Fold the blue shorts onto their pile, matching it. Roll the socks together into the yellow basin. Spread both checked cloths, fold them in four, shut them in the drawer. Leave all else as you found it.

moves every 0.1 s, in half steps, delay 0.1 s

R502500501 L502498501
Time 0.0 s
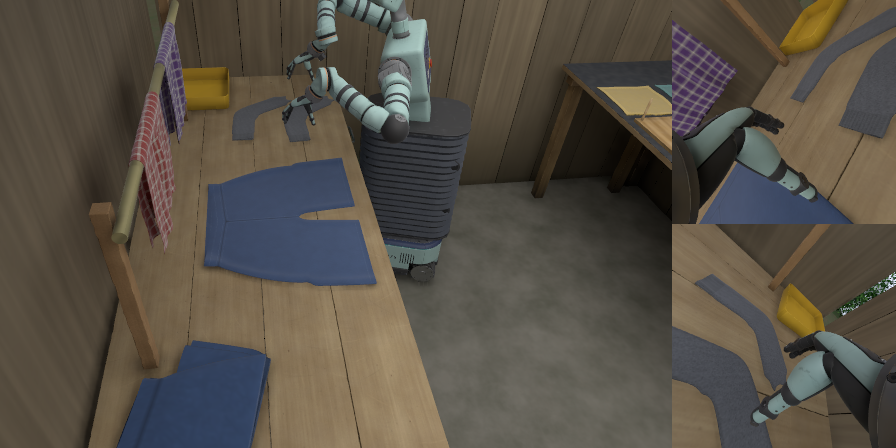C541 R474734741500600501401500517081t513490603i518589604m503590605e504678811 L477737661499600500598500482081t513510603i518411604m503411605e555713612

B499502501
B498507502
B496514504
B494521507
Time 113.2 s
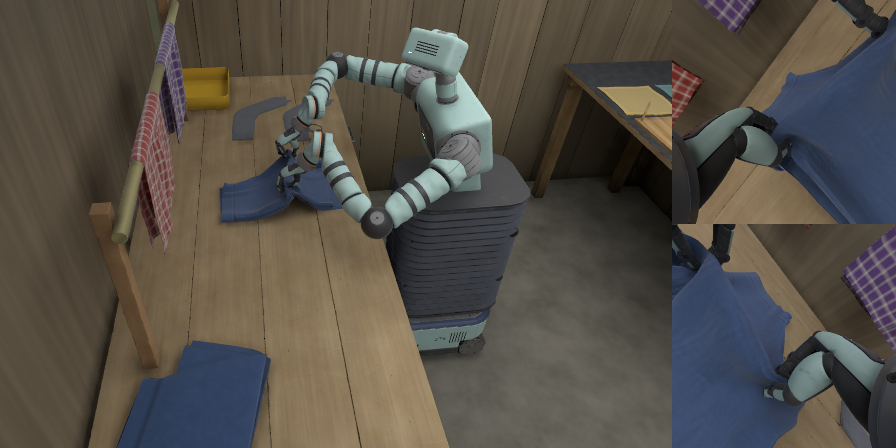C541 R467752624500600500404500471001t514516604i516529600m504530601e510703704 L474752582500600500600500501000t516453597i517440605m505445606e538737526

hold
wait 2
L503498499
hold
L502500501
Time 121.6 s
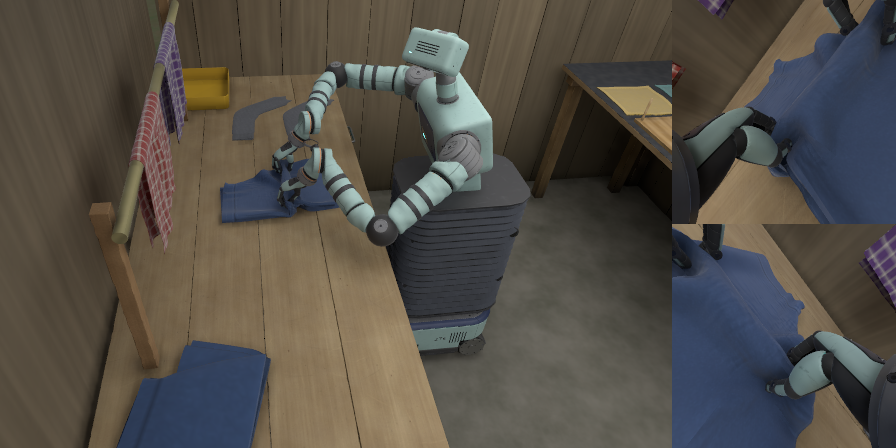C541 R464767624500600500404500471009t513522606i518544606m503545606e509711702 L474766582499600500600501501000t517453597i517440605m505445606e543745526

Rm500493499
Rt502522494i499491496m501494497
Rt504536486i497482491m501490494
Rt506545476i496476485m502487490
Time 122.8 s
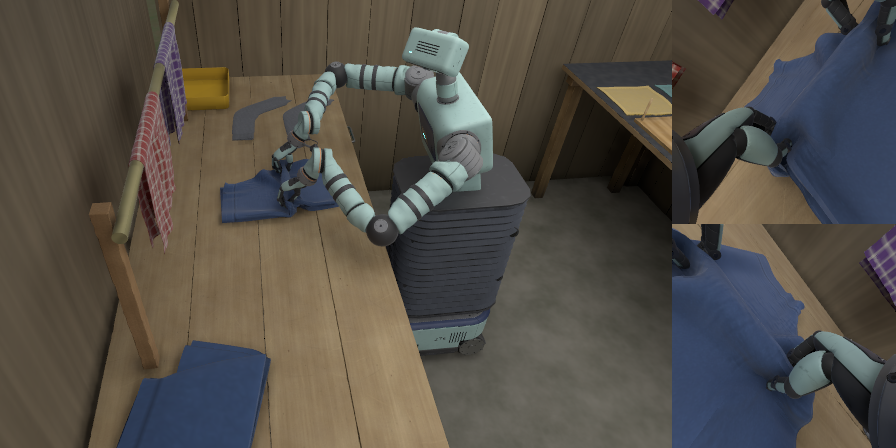C541 R464767624500600500404500471005t513525605i518542605m503543606e509711701 L474766582499600500600501501000t517453597i517440605m505446606e543745527

R497502501
R497502501
R498502499
R498502499
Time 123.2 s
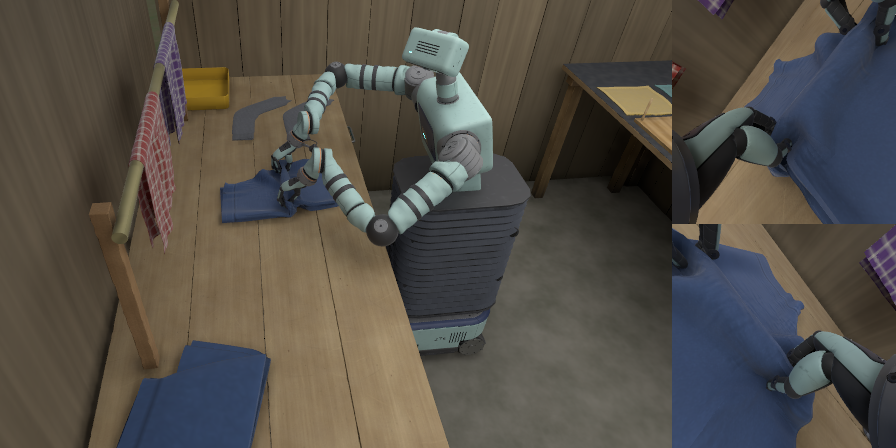C541 R463767624500600500404500471005t513525605i518542605m503543606e509711701 L474766582499600500600501501000t517453597i517440605m505446606e543745526

hold
R497502501
hold
R498502499
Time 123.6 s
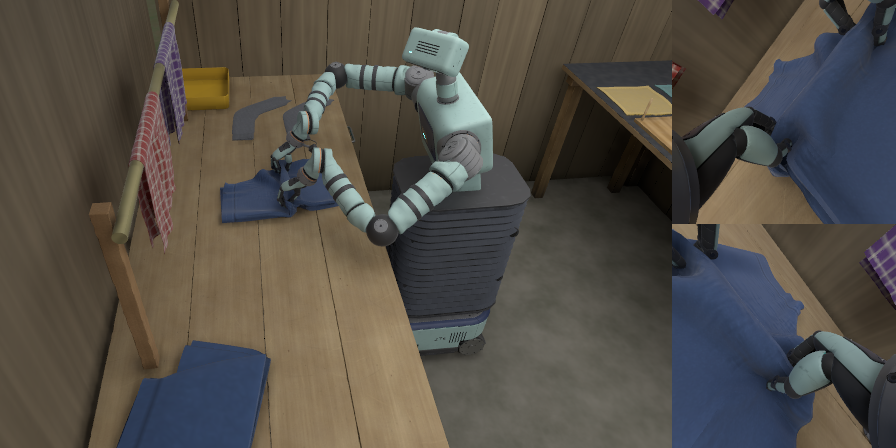C541 R463767624500600500404500471005t513525605i518542605m503543606e509711701 L474766582499600500600501501000t517453597i517440605m505446606e543745527

R496502498
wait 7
R499502502
hold
hold
hold
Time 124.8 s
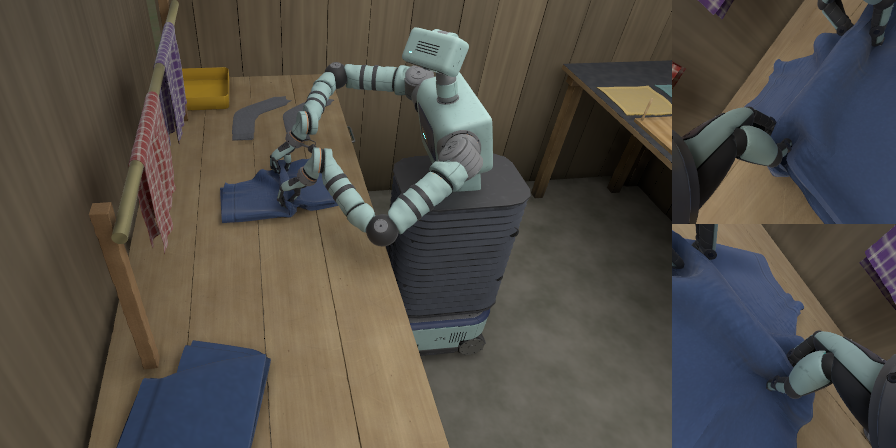C541 R462767624500600500404500471005t513525605i518542605m503543606e509711701 L474766582499600500600501501000t517453597i517440605m505446606e543745526

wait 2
R500494500 L500498500
R500486500 L500490500
R499478502 L500480500m500517493
R502470501 L501470498
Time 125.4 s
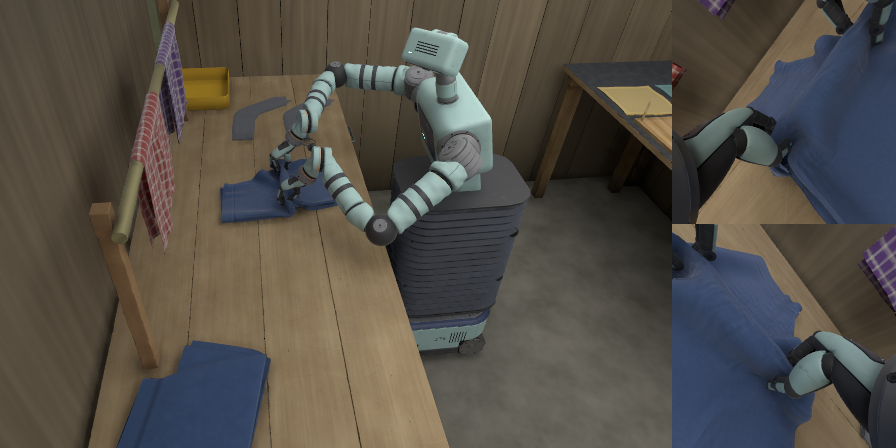C541 R462764624500600500404500471005t513525605i518542605m503543606e509710701 L473764582500600500600500501000t517453597i517440605m505446606e542743527

R504466500 L502466501
R504466502 L502466501
R501466503 L500468500t501482489
R502466501 L500466500
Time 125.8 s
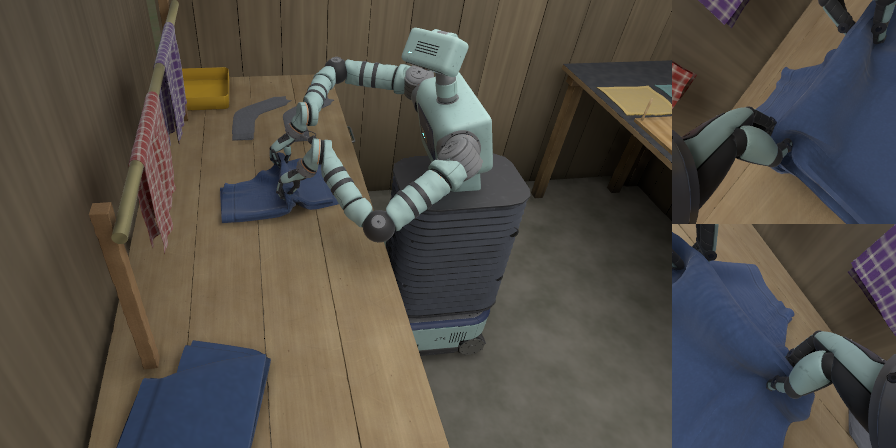C541 R462757624500600500404500471005t513525605i518542605m503543606e509706702 L473757582500600500600500501000t517453598i517440605m506446606e540740526

R502466501 L500466500i500521492
R504468502 L500466500
R504468500 L500468500t500482488
R503466499 L500466500
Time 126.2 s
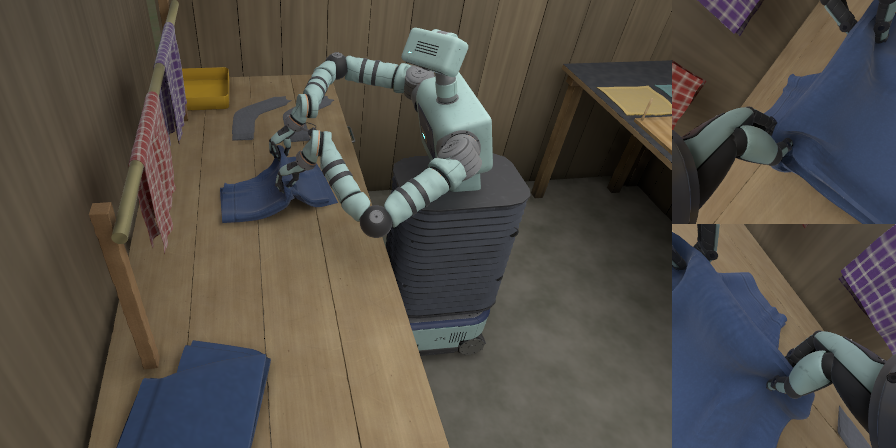C541 R462750624500600500404500471005t513525605i518542605m503543606e509702702 L473750582500600500600500501000t517452598i518440605m506446607e537735527

R502466501 L500466500m498518492e490486506
R502468501 L502468501
R504474502 L502474501
R504480502 L500482500
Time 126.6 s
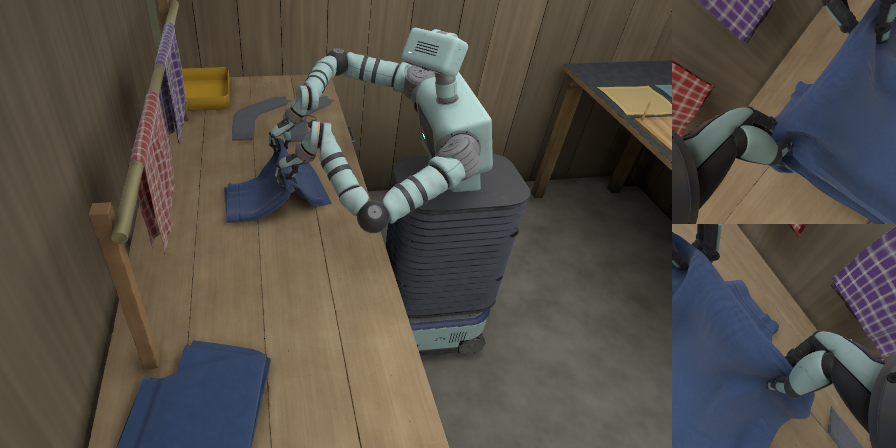C541 R462743624500600500404500472005t513525605i518542605m503543606e509698702 L472743582500600500600500501000t517453598i517440605m501448606e535732527

R503490499 L502490501
Lt500481487
Li500522492
hold
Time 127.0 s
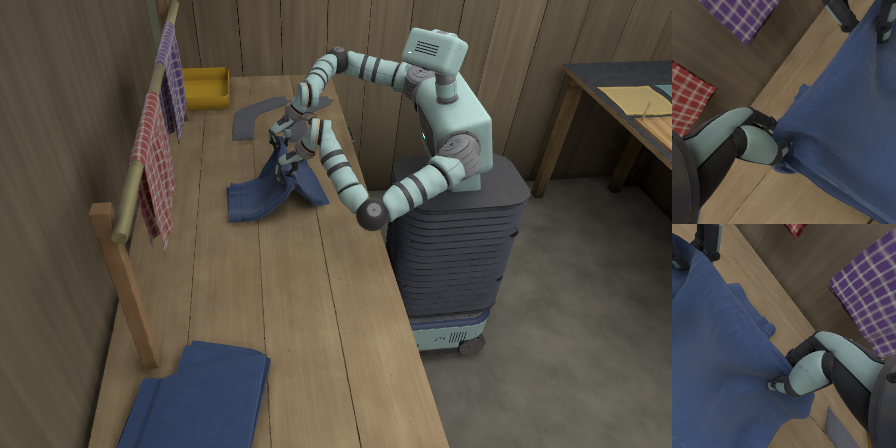C541 R462742624500600500404500471005t513525605i518542605m503543606e510698702 L472742582500600500600500501000t519453598i518440605m501450606e535731527

hold
hold
hold
R502498501
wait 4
R506504501 L504502500
R511510501499500502500 L509508500
R512514502497500505500 L511512501
R514518503497500505500e502504508 L514516503
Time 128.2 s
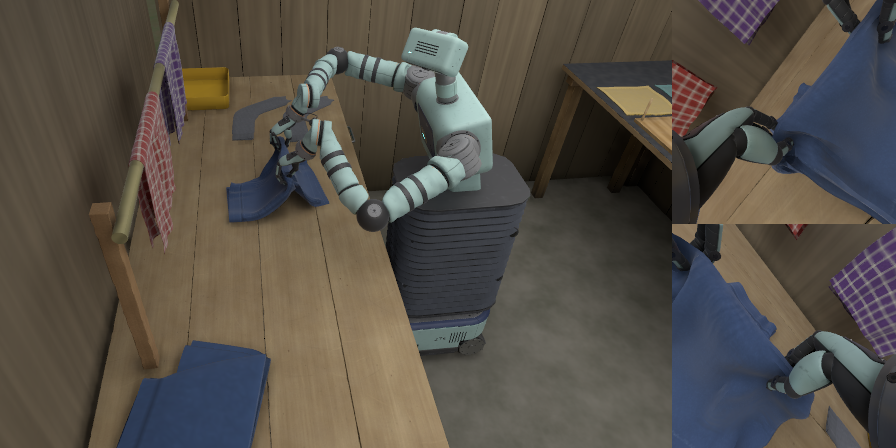C541 R464744624499600500404499471005t513525605i518542605m503543606e510699703 L473744582500600500600500501000t519453598i518440605m501450606e536732527

R516520504499500506500 L516518504
R517520502499500506500t505542477 L515518502
R515522502499500506500 L513518501
R515522502499500506500 L513518501
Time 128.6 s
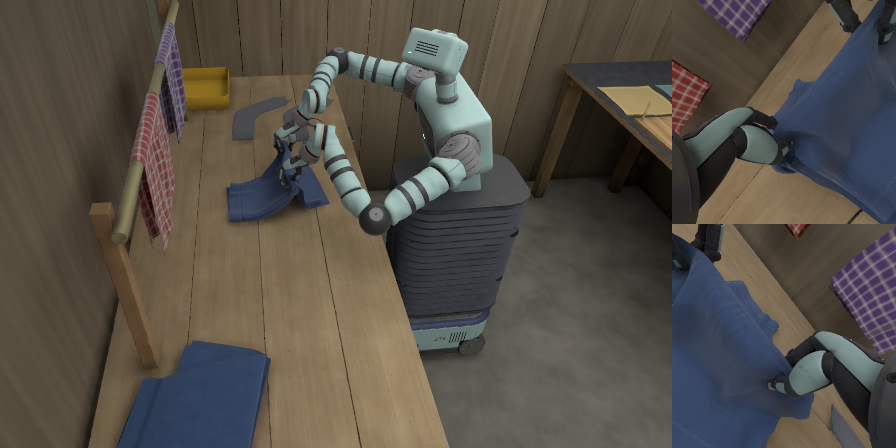C541 R466748625494600498404494471005t513525605i518542605m503543606e510700705 L476747582500600500600500501000t519453598i518440605m501450606e538735526

R515520502496500507500 L514518503
R514520503496500507500 L514518503
R514522503499500506500 L513520501
R515522502499500506500 L513520501
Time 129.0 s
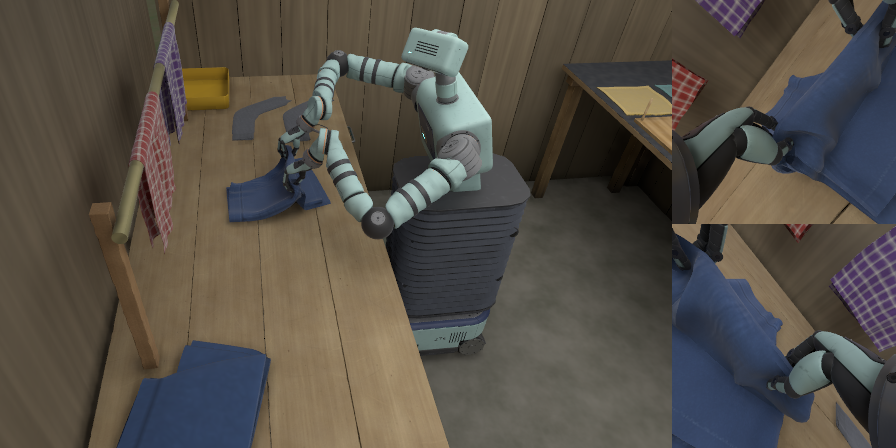C541 R469753625489599496405488472005t513526605i518542605m503543606e511704707 L479752583500600500600500501000t519453598i518440605m501450606e540738525

R515522502499500506500 L512518502
R514522503499500506500 L512518502
R514524503498500508500 L512520502
R512522502498500508500 L511520501
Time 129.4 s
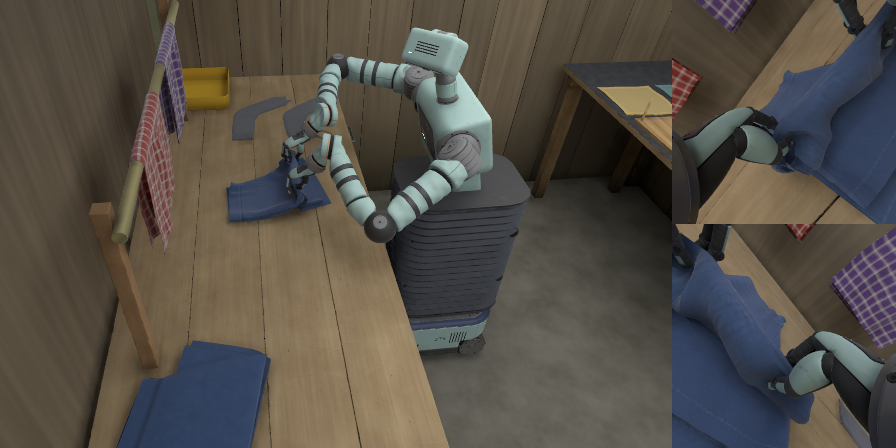C541 R472758626484599496405484472004t513526605i518542605m503543606e511708708 L481756583500600500600500501000t519453598i518440605m501450606e542740524

R512522502498500508500 L511520501
R513524501496500507500 L511520501
R513524501497500505500 L511520501
R511522501499500506500 L511520501
